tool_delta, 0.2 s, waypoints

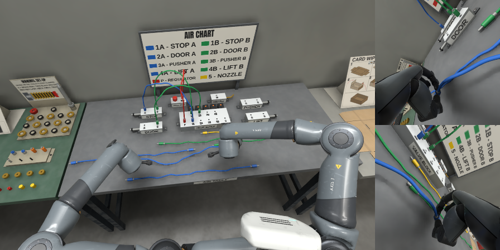R 211 821 532, 42 91 5, 8 -9 99, 0, tips 16 34 107, 25 58 109, 6 44 65, -13 42 57. L -335 820 463, -41 91 -2, 35 13 -93, 0, tips 16 -33 107, 25 -57 109, 6 -44 65, -13 -41 58. Base. Camera 854, -2 77 64, 100 3 0

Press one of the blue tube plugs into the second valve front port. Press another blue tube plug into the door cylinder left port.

R503502477506528502499t503511494i499488493m500501498r500500499 L503498477493528498499t504484491i499516489m500499498r500500500 B500500500
